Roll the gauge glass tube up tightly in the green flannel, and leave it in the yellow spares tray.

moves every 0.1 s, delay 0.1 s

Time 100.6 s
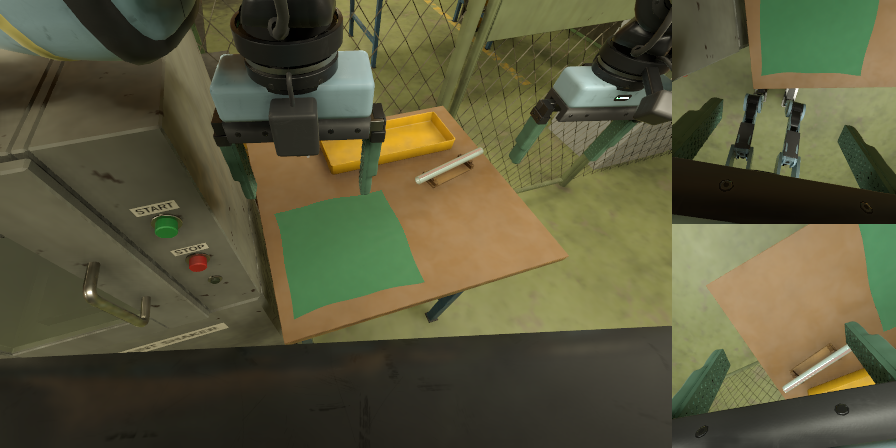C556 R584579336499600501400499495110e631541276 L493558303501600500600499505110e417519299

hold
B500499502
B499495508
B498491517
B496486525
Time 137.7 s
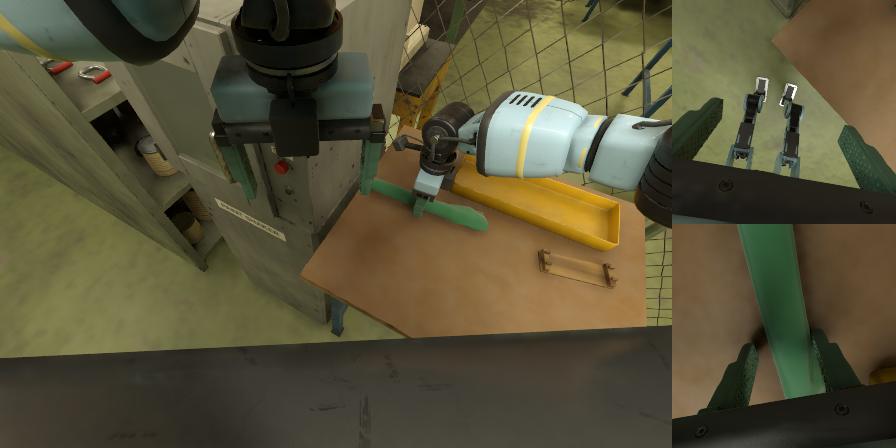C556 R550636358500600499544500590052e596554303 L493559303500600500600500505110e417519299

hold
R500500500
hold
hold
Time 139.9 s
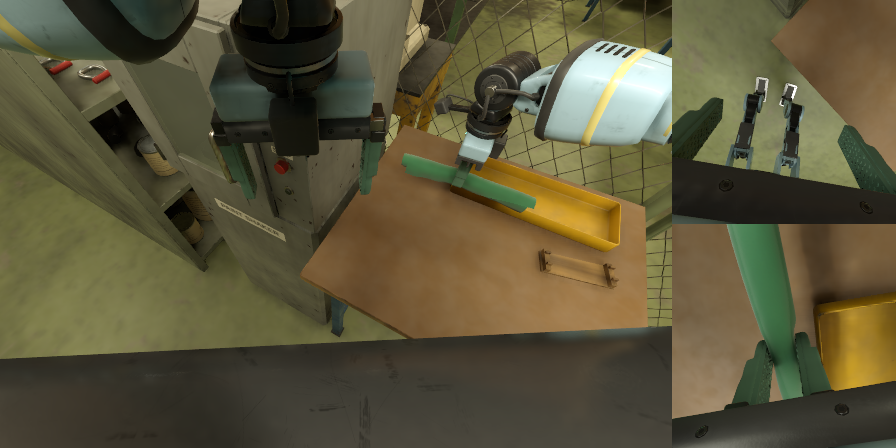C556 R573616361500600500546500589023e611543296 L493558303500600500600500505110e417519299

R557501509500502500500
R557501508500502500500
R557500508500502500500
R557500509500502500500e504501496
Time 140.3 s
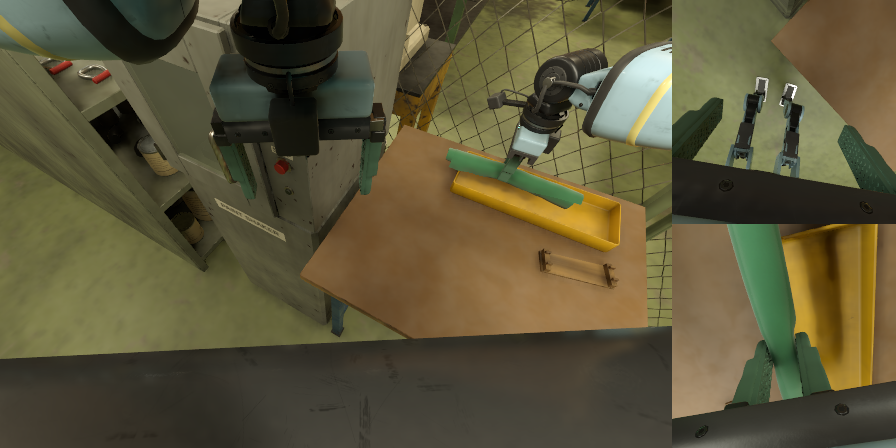C556 R598616365499600500549501587023e616545291 L493558303500600500600500505110e417519299

R554502508501502500500e501502500
R540508506
R524516504500501499500
R509517502
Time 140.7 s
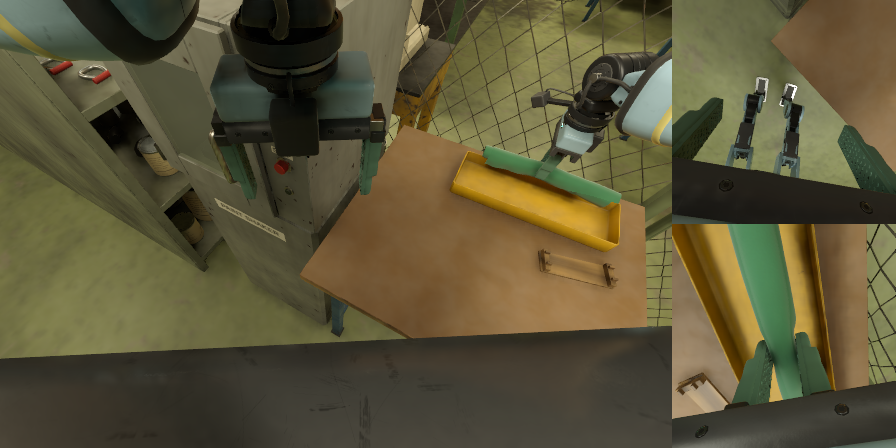C556 R616620368499600500551500586023e615548292 L493558303500600500600500505110e417519299

R502512501
R500506500
hold
hold
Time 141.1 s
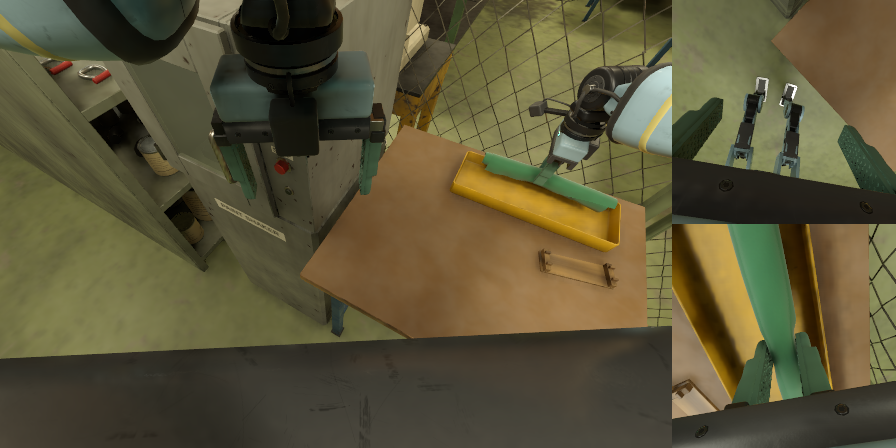C556 R617624368500600500551500586023e614550293 L493558303500600500600500505110e417519299

hold
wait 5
R500504501504500498500
R499509500507500496500
R499513498509499495500
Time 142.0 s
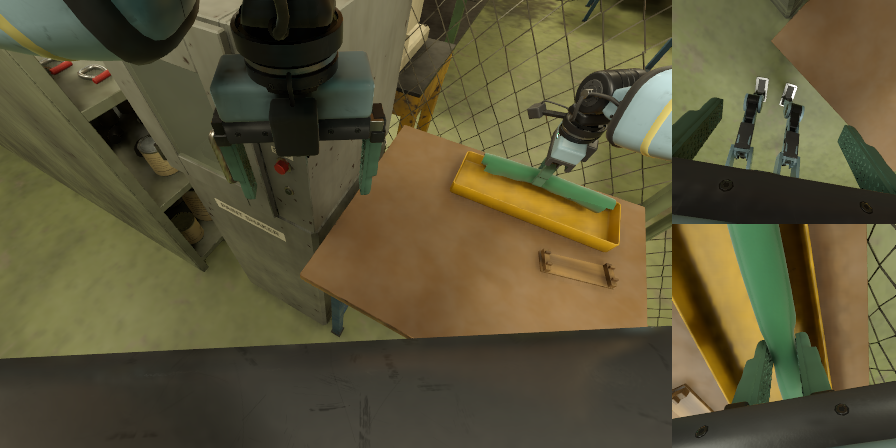C556 R617626368503600505551494586023e617549291 L493558303500600500600500505110e417519299

R498514497509499495500
R496514493507500496500
R494511491506500497500
R495509491504500498500
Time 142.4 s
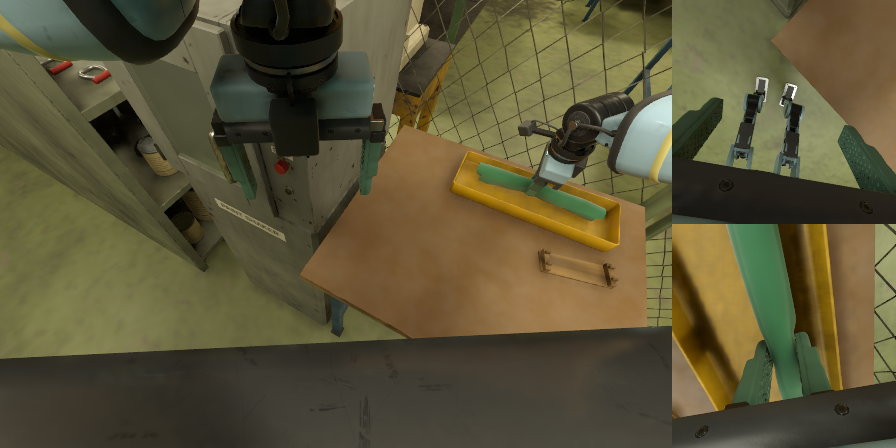C556 R615632365510598517549481585023e623550285 L493558303500600500600500505110e417519299

R496508493503500499500
R497506496
R498504497
hold
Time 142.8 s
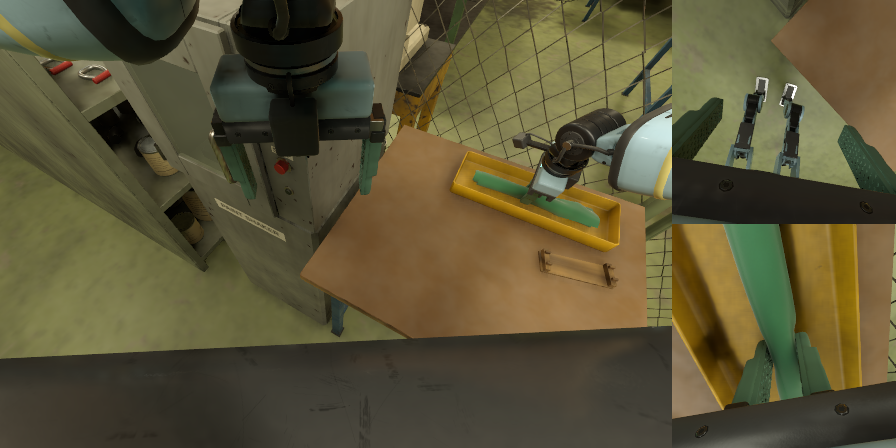C556 R614635363510598520549478584023e625550283 L493558303500600500600500505110e417519299

hold
hold
R500499500500500499517
R500498500
R500495500
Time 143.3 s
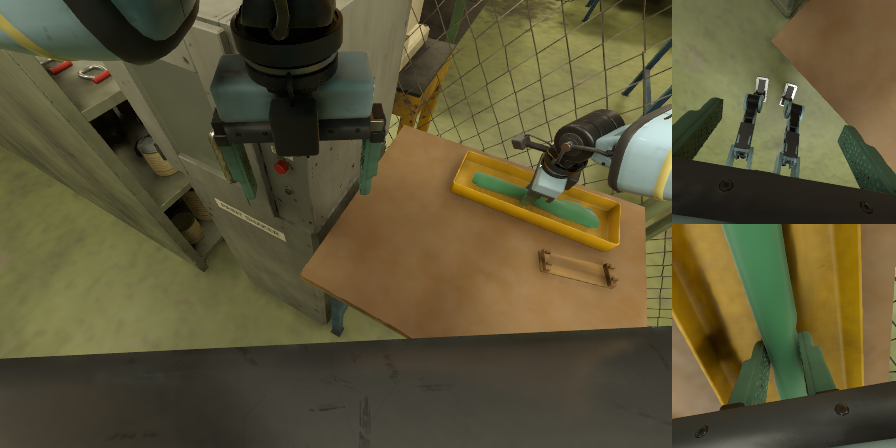C556 R614634363511597519549478584040e625550283 L493558303500600500600500505110e417519299

R499490498
R498482496
R498475494
R497470492
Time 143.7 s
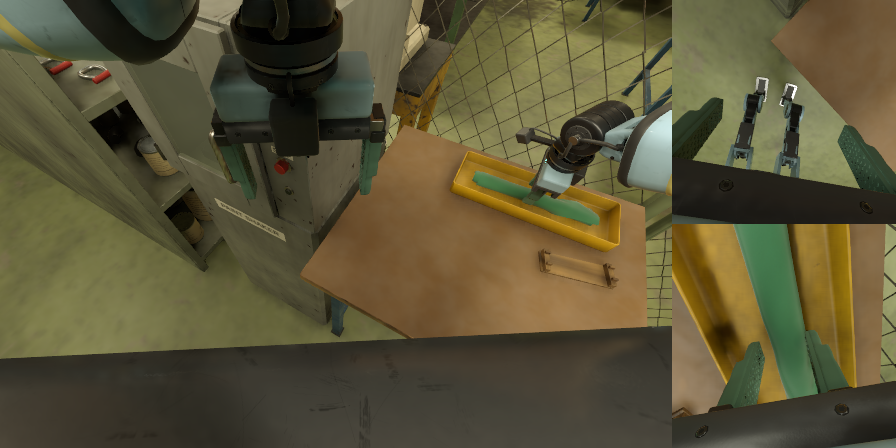C556 R613627361511597520549477584040e627547281 L493558303500600500600500505110e417519299

R498469489
R499469485
R501470480e514486481
R504471476e516486475
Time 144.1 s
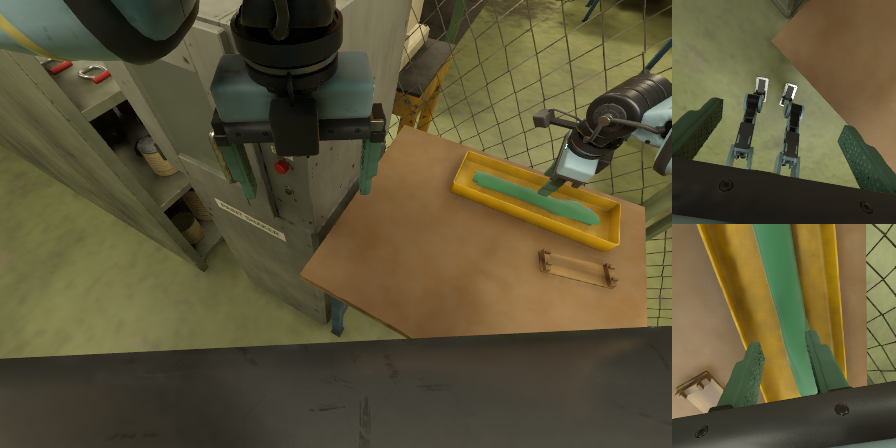C556 R613613354511597520549477584040e633541273 L493558303501600500600499505110e417519299

R504473475
R503480480
R503488487
R501494495
